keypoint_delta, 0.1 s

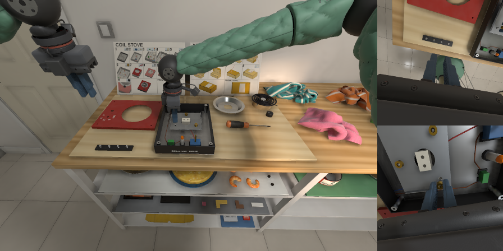R -56 396 499, 0 100 0, 7 0 -100, 13. L -289 212 387, 0 99 14, 100 0 -2, 15. Base. Camera 476, 0 66 75, 100 0 0

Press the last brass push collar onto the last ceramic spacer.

R500519500501499488499499513 L500500500 B500500500
